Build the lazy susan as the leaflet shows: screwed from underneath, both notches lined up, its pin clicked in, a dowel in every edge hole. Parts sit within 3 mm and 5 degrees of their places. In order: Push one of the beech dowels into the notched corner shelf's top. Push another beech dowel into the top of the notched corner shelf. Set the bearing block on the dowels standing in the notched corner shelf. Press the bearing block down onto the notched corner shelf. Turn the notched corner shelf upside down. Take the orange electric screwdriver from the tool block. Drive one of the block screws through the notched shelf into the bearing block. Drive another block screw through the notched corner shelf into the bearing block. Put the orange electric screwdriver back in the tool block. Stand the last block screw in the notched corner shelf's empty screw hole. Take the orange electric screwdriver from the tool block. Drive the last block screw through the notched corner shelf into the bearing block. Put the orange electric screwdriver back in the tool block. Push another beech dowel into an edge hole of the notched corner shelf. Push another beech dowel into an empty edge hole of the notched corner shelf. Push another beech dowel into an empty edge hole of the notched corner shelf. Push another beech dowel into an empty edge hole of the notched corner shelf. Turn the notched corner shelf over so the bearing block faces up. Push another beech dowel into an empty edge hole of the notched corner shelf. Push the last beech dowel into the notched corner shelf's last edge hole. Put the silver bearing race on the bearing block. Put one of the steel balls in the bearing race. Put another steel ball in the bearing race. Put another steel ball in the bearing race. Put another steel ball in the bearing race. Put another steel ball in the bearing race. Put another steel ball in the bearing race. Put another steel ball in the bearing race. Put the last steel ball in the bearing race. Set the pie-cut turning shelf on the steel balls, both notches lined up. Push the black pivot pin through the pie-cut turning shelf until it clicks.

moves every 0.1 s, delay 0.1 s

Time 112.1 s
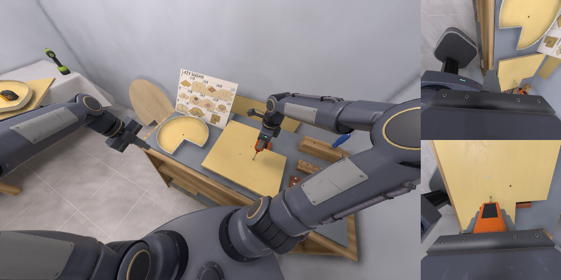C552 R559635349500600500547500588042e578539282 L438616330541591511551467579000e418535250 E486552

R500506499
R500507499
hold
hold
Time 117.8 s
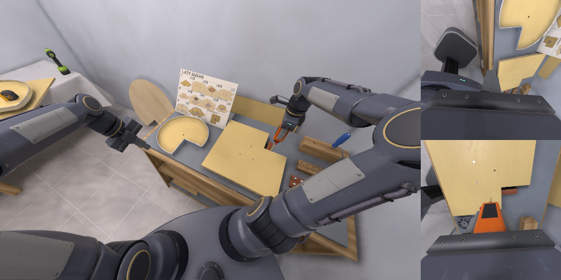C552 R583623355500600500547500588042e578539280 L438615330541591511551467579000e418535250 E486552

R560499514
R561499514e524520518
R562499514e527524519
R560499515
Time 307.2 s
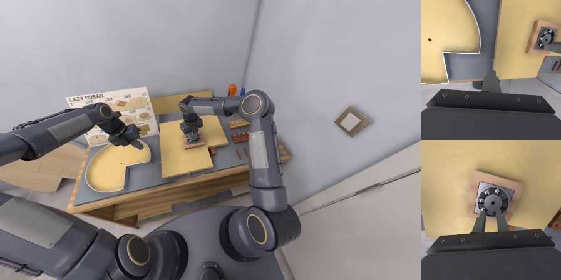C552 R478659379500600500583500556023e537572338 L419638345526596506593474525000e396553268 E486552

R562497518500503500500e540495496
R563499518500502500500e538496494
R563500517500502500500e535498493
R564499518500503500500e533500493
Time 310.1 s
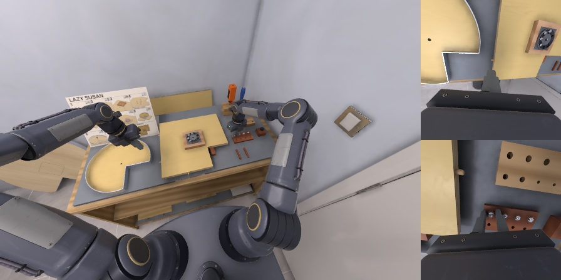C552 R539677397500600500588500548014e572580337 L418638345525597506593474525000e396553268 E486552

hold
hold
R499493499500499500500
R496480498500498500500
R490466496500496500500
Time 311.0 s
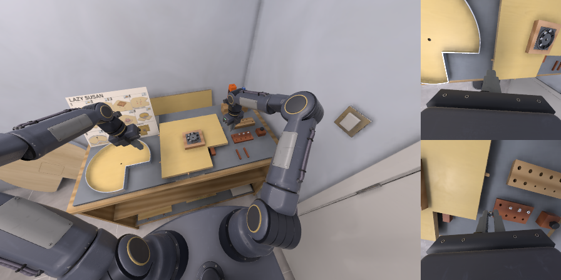C552 R529658394500600500582500558012e569570333 L418638345525597506593474525000e396553268 E486552

R442494480500487500500
R441498479500486501500
R441500478500486501500
R441500479500487500500e468507509
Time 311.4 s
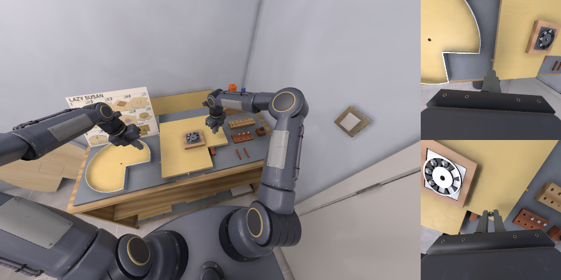C552 R504656385500600500568500573012e559568334 L419638345525597506593474525000e396553268 E486552

R442501480500488500500
R450505483500489501500
R461511485500491501500
R476515491500494500500
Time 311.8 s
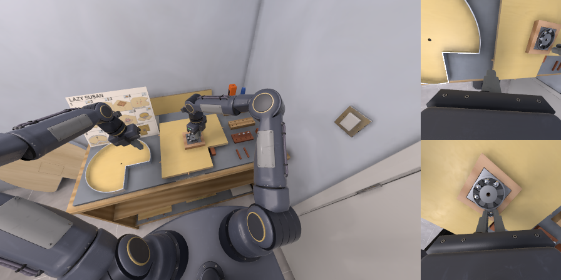C552 R481658377500600500554500584012e545571338 L419638345525597506593474525000e396553268 E486552

R489515495
R497511498
hold
hold
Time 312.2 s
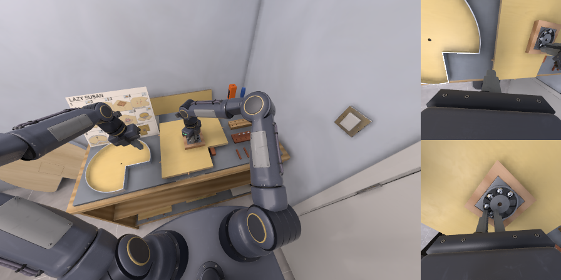C552 R476663375500600500551500586012e539575339 L419638345525597506593474525000e396553268 E486552

hold
hold
hold
R502500500
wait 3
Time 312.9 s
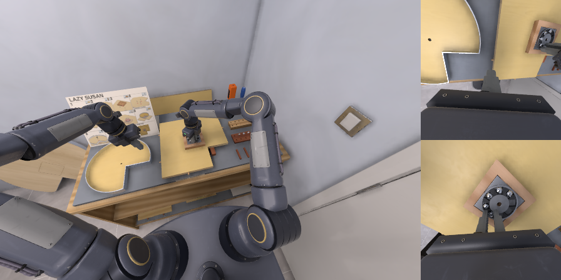C552 R476663376500600500551500586012e539575339 L419638345525597506593474525000e396553268 E486552

R501499499500500500511
hold
hold
hold
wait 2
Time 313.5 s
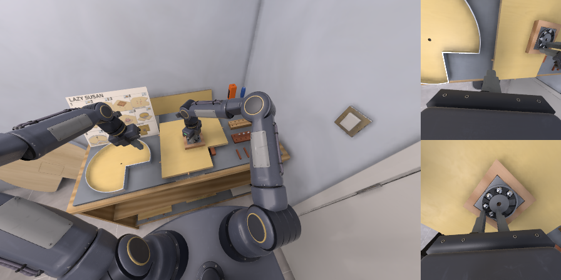C552 R476663376500600500551500586023e539575339 L419638345525597506593474525000e396553268 E486552

R504496500
R511488502500502501500
R525484506500505501500
R543487512500509500500e530492495
R556493517500512500500e536494495
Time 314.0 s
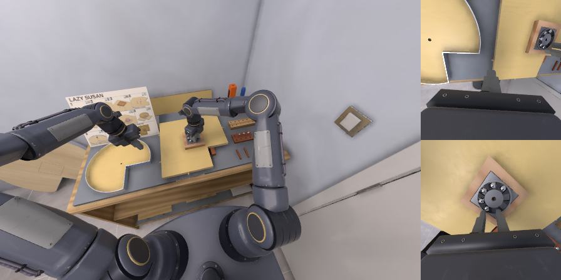C552 R481659377500600500554500584023e544572338 L419638345525596506593474525000e396553268 E486552

R562497520500513500500e537495493
R564499520500513500500e534497492
R564500520500513500500e532499492
R563499520500514500500e529501493
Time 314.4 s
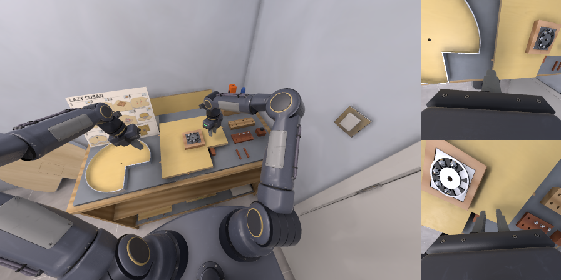C552 R507658386500600500569500573023e559569335 L418638345525597506593474525000e396553268 E486552

R565499520500514500500e527503493
R562507519500513499500e523508496
R555520517500512499500
R543530514500510500500
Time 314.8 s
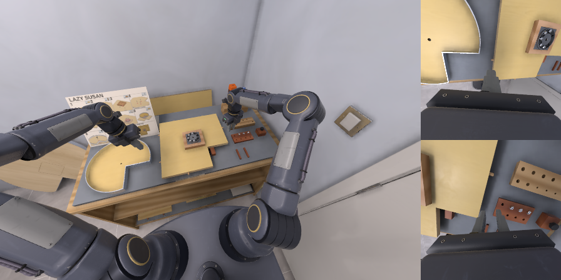C552 R534659395500600500582501558023e571571332 L418638345525597506593474525000e396553268 E486552

R528534509501506500500
R516532504501504500500
R506524501
R501515499
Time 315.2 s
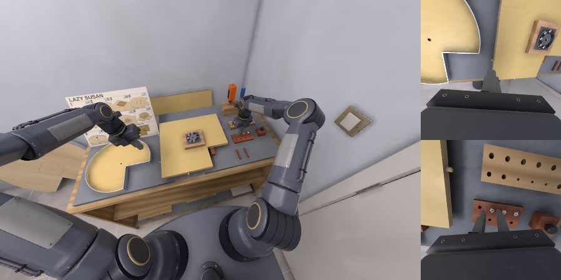C552 R547673399499600500588501548023e575579335 L418638345525597506593474525000e396553268 E486552

R500507499
hold
hold
hold
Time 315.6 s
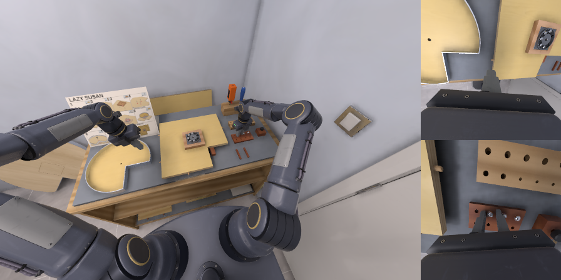C552 R548677399499600500588500548023e575581336 L418638345525597506593474525000e396553268 E486552

hold
hold
R499498499
hold
R499499499
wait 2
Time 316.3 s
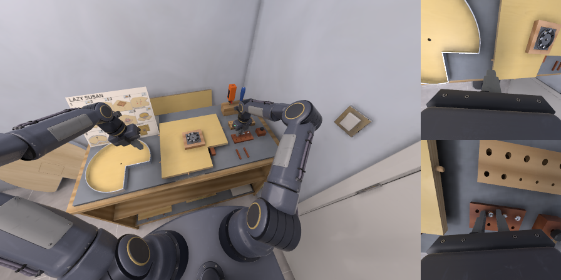C552 R547677399499600500588500548023e575581336 L418638345525597506593474525000e396553268 E486552

R500499499500500500477
hold
hold
hold
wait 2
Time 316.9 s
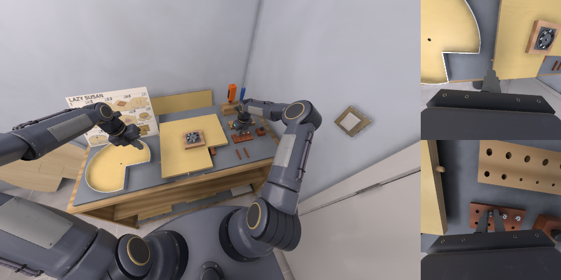C552 R547677399499600500588501548012e575581336 L418638345525597506593474525000e396553268 E486552

R500498499
R497487498500499500500
R493473498500497500500
R485460497500495499500
R475452495500492499500e491481493
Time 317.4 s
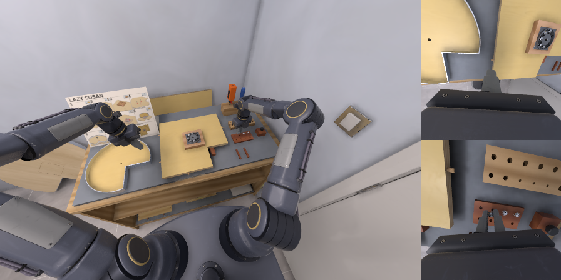C552 R545669399500600500586500550012e575578335 L418638345525597506593474525000e396553268 E486552

R458461493500489500500
R446478491500487500500
R439492490500487500500
R435497490500486500500
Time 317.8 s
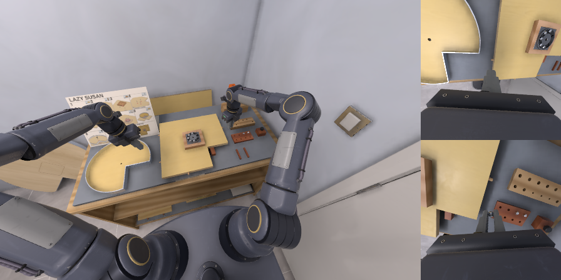C552 R526656396500600500577500564012e568571333 L418638345525597506593474525000e396553268 E486552

R435499490500486500500
R435499490500487500500e463511513
R437500490500487500500e462514512
R439502491500487501500
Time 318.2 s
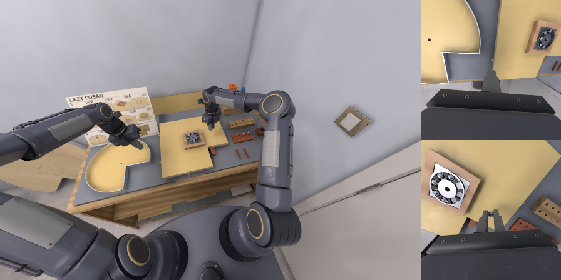C552 R498656392501600500562500578012e553573338 L419638345525597506593474525000e396553268 E486552

R450508492500490501500
R464514494500493500500
R481516496501496500500
R494513498
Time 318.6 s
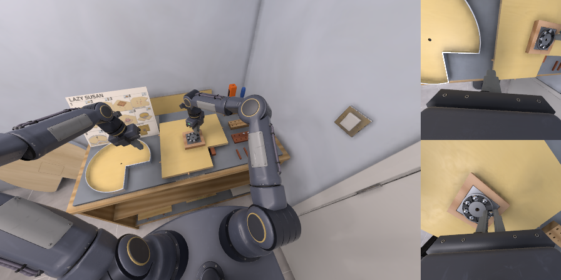C552 R479660389501600500551500586012e538579341 L419638345525597506593474525000e396553268 E486552

R500508499
hold
hold
hold
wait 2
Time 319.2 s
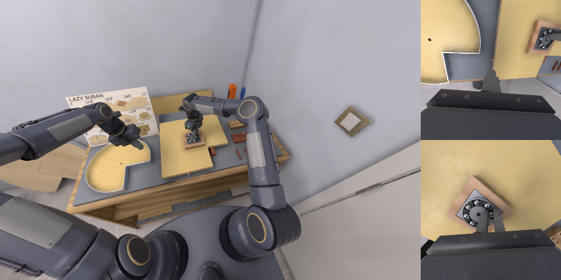C552 R478663389500600500551499586012e536581342 L419638345525597506593474525000e396553268 E486552

R502499500
hold
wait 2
R501500499500499500511
hold
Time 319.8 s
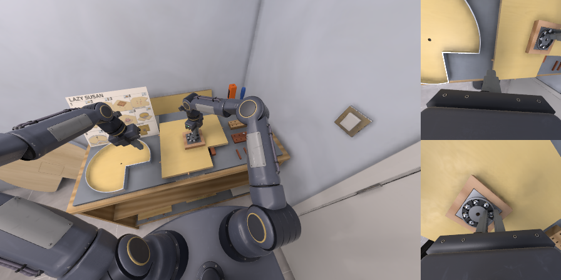C552 R478663389500600500550499586012e537581342 L419638345525597506593474525000e396553268 E486552

R501499499
hold
hold
hold
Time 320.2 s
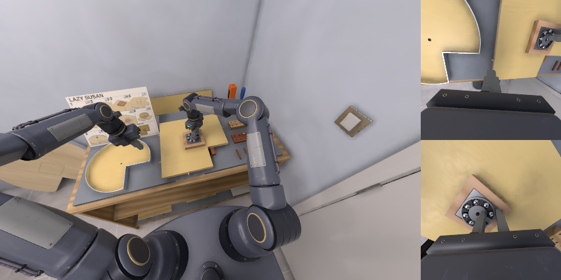C552 R478663389500600500550500587023e537581342 L419638345525597506593474525000e396553268 E486552

R505496500500502500500
R513488501500505500500
R528484503500510500500
R546487506500517500500e532488495
R561493508500522500500
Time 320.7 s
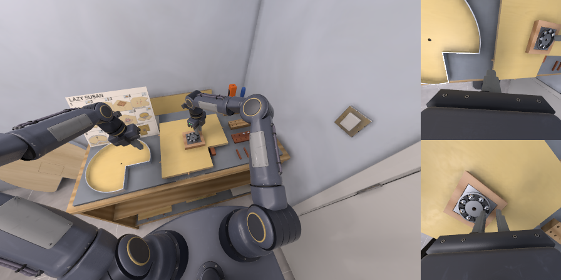C552 R484659390501600500556499583023e541578341 L419638345525596506593474525000e396553268 E486552

R566498509500524501500
R567499510500525501500
R568499510499525500500
R569499509499525500500e532497490
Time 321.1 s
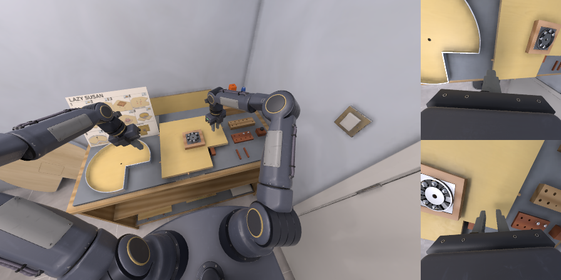C552 R511658395500600500581500558023e558572337 L418638345525597506593474525000e396553268 E486552

R567499509500525500500e530500491
R565506509500524500500
R560519508500522499500
R547530506500518499500
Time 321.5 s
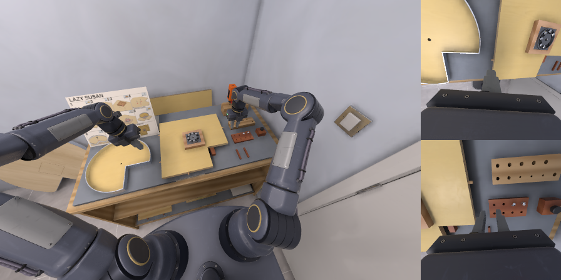C552 R540659399499600500597501524023e571572333 L418638345525597506593474525000e396553268 E486552

R533535504500513500500
R517531502500507500500
R506524500
R501516499
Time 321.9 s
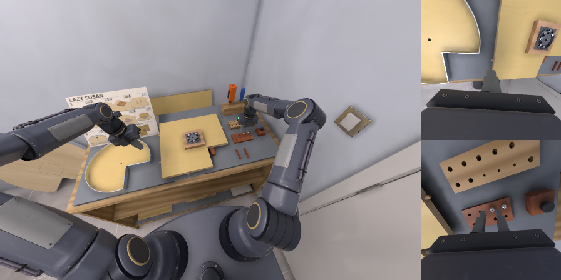C552 R555672401499600499600501504023e575578335 L418638345525597506593474525000e396553268 E486552

R499507499501500500500
hold
hold
hold
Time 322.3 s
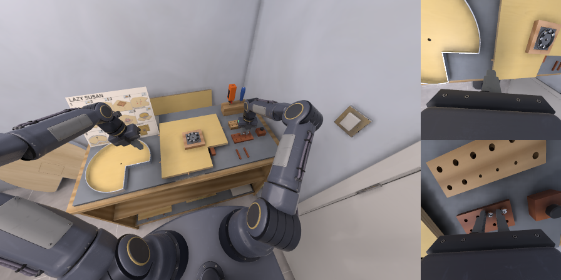C552 R555677401500600500600500504023e575581336 L418638345525597506593474525000e396553268 E486552

hold
hold
R499499499
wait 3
R500499499500500500477
hold
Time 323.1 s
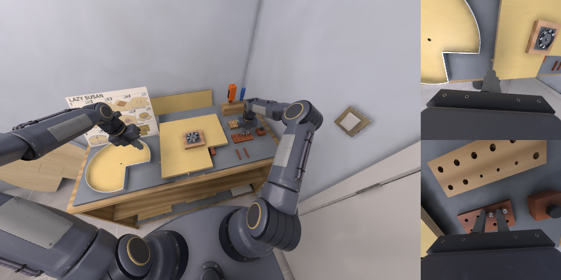C552 R555677402500600500600500504023e575580336 L418638345525597506593474525000e396553268 E486552

hold
hold
hold
hold
R498492498500501500500
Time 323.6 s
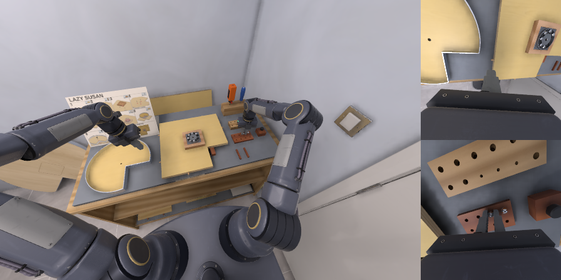C552 R555677402500600500600500504012e575580336 L418638345525597506593474525000e396553268 E486552

R495478497500502500500
R487463495500504500500e497482492
R476453491500507500500
R462456487500510500500
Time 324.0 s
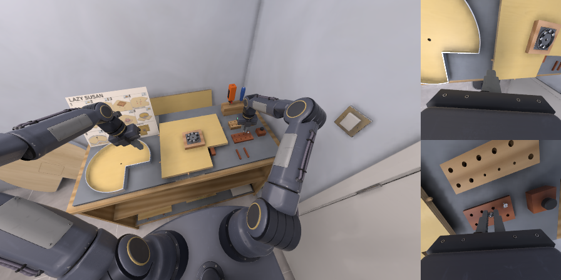C552 R552669401500600500600500500012e575576333 L418638345525597506593474525000e396553268 E486552

R447471484500512500500
R438487481500513500500
R435496480500514500500
R435499479500514500500e468497506
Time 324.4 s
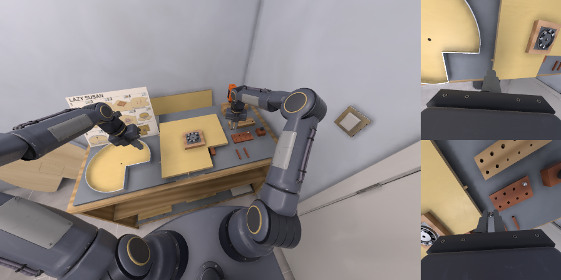C552 R531656394500600500599500483012e565566331 L418638345525597506593474525000e396553268 E486552

R433500479500513500500e466500507
R434500480500513500500
R435500480500514500500
R441504481500513501500
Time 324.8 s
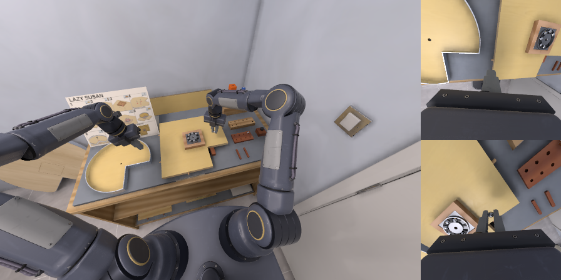C552 R503656386501600500593499464012e550564333 L419638345525597506593474525000e396553268 E486552

R450511484500510501500
R468515490500507500500
R486515495
R497512498
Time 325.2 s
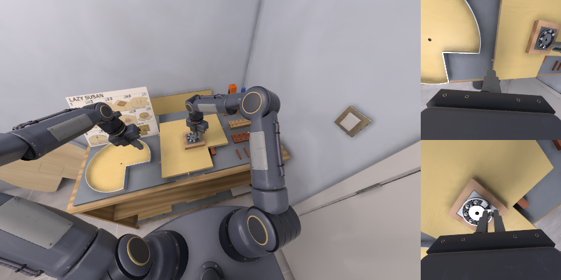C552 R482660379501600500587499450012e536567334 L419638345525597506593474525000e396553268 E486552

R501506499
hold
hold
hold
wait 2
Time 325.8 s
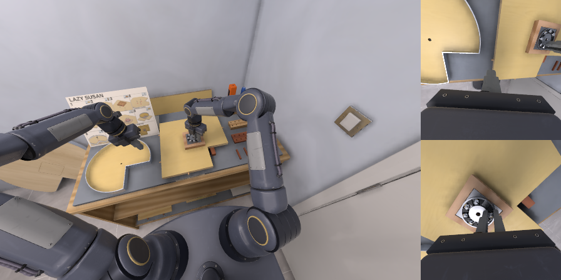C552 R481663379500600500586499450012e534568335 L419638345525597506593474525000e396553268 E486552

R502499499
hold
hold
hold
R500499499500500500511
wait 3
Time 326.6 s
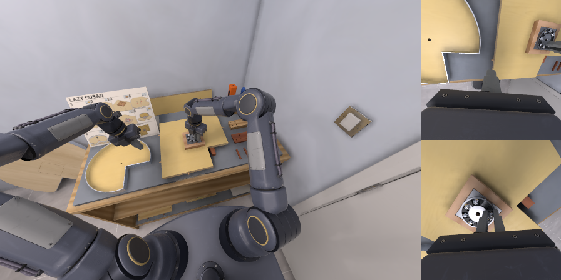C552 R481663379500600500586499450012e535568335 L419638345525597506593474525000e396553268 E486552

hold
hold
R505496501
R511488503500497500500e512497499
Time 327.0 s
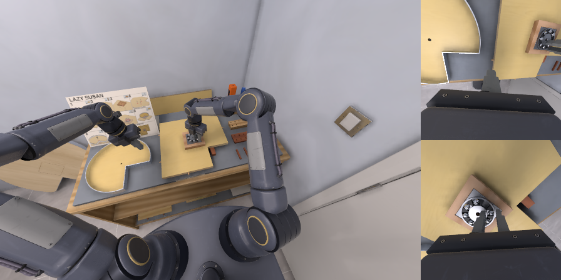C552 R481663379500600500586499450023e535568335 L419638345525597506593474525000e396553268 E486552

R524485506500493501500e521495499
R542488512501489501500e531494498
R555493515500486500500e537497498
R560496517500484500500
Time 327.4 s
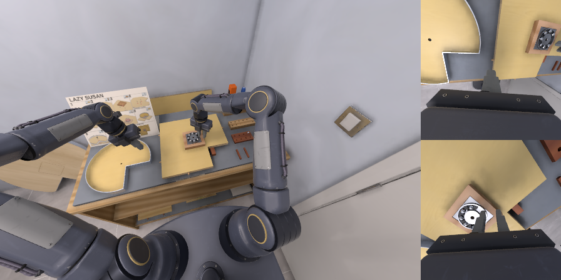C552 R491659382500600500591500458023e543566334 L419638345526596506593474525000e396553268 E486552

R562498517500483500500
R562500517500483500500
R562500517500483500500
R563499517500483500500
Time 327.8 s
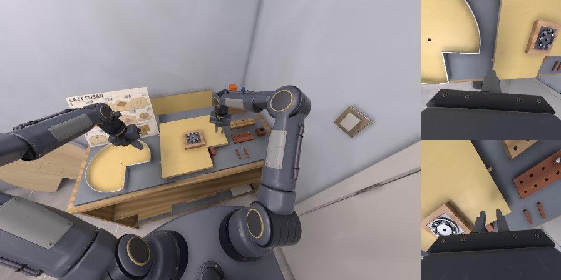C552 R517658390500600500598500481023e559566332 L418638345525596506593474525000e396553268 E486552

R562499517501483500500e530511497
R562500517501483499500e529514498
R558508516500484499500
R552522515500485500500
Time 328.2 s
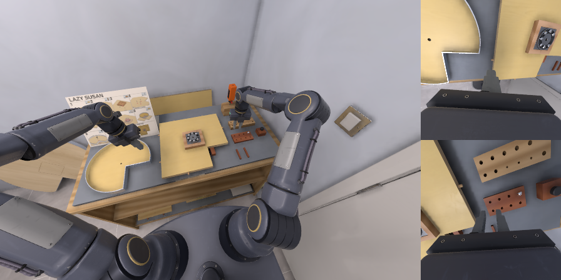C552 R543658398500600500600500507023e572569331 L418638345525597506593474525000e396553268 E486552

R541533511500488500500 L500500499
R526533506501492500500
R514529503501495500500
R506522501
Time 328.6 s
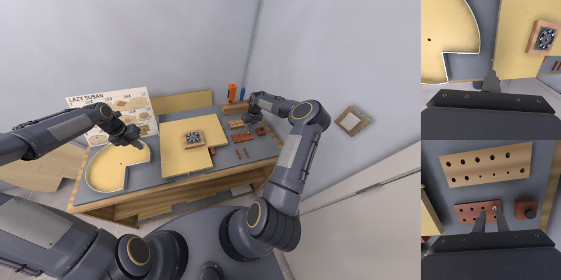C552 R561670403499600500597501524023e579579333 L418638345525597506593474525000e396553268 E486552

R501514500
R499506499
hold
hold
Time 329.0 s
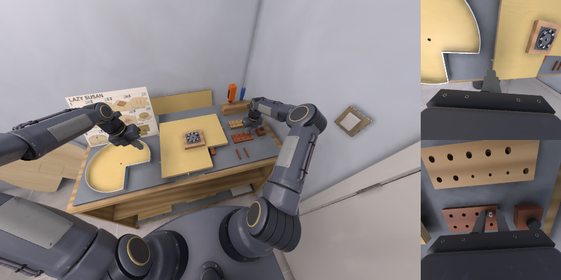C552 R563677403499600500597501526023e580583335 L418638345525597506593474525000e396553268 E486552

hold
hold
hold
R499499499
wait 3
R500499499500500500477
hold
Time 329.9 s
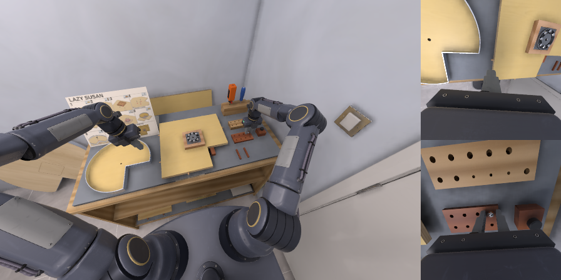C552 R563677404499600500597500526023e580583335 L418638345525597506593474525000e396553268 E486552

hold
hold
hold
hold
R498493498
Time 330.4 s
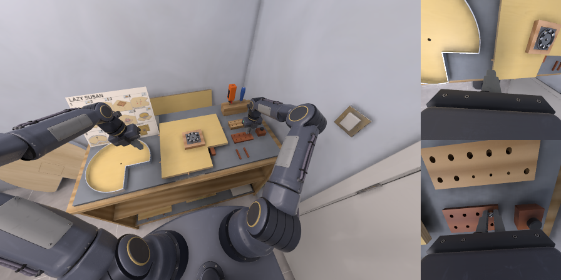C552 R563677404499600500597500526012e580583335 L418638345525597506593474525000e396553268 E486552

R495480498
R489466497
R479456494
R466457491e488477493
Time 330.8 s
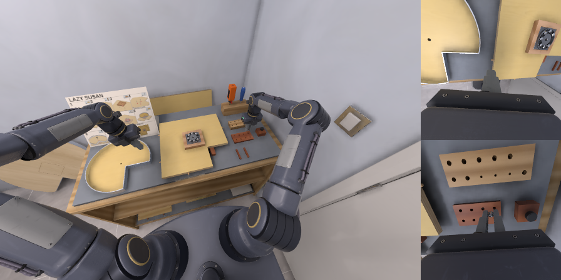C552 R559667403499600501597500526012e578578333 L418638345525597506593474525000e396553268 E486552

R452468488e483482498
R443483486499500499500e478489503
R437493485
R437499485
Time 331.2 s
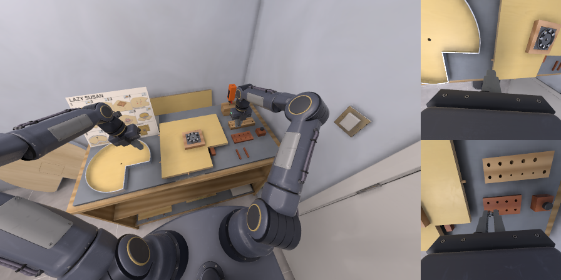C552 R538656398500600500597500526012e572570331 L418638345525597506593474525000e396553268 E486552

R439500485
R439499485
R438499485
R438500485e466507509
